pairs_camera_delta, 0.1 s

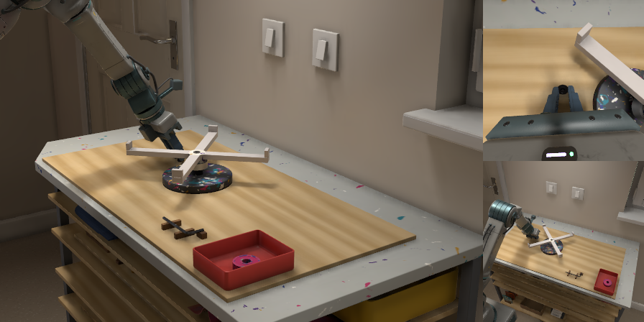R -150 -18 1801, 44 73 51, 59 19 -79, 18. Camera 599, -1 -95 -33

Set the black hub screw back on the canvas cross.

position x=+0 y=+0 z=+0 grip=-11
